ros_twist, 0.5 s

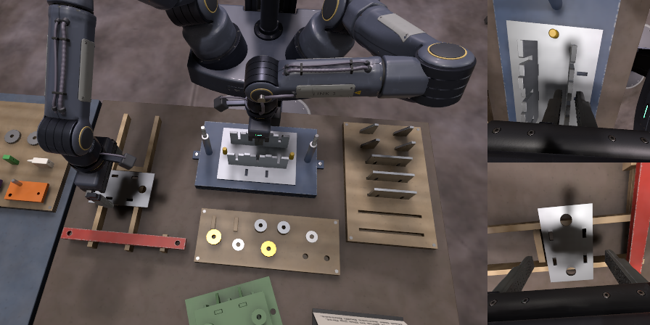R 517 -335 69, 0 0 -100, 100 0 0, 108. L 366 1 67, 0 0 -100, -100 -1 0, 20. Base. Camera 765 11 801, -40 -5 -91, -10 100 -2

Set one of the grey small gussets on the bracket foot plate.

right_twist: {linear: {x: 0.000, y: 0.000, z: 0.000}, angular: {x: 0.00, y: 0.00, z: 0.00}}
right_gripper: {position: 0.108}
left_twist: {linear: {x: -0.001, y: 0.009, z: 0.100}, angular: {x: 0.00, y: 0.00, z: 0.00}}
left_gripper: {position: 0.023}
cmd_vel: {linear: {x: 0.000, y: 0.000}, angular: {z: 0.000}}
